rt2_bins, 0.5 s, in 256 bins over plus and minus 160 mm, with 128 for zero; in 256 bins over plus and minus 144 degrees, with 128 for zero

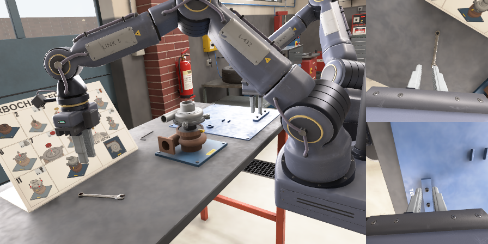R 393 -274 49, 0 0 -100, 100 0 0, 22. L 509 479 139, 0 -1 -100, 43 -90 1, 22. Base. Camera -55 775 394, 61 -73 -32, -78 -61 -10

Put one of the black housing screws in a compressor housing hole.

0 127 129 118 128 128 128 203 128 128 128 128 128 128 204 128 128 128
